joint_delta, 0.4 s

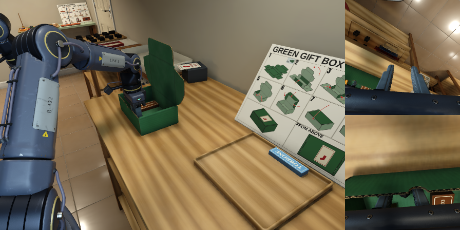R joints -44 59 -43 70 18 67 36, 558 -36 19, 1 0 -100, 47 88 0, 35. L joints -47 -8 -21 113 -29 71 32, 356 190 183, 26 0 -97, 0 100 0, 34. Torso joints 378. Base. Camera 11 -584 478, 70 49 -52, 54 -84 -6

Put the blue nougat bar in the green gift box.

R487461485480482557516517 L500500500501500500501500 B500500500
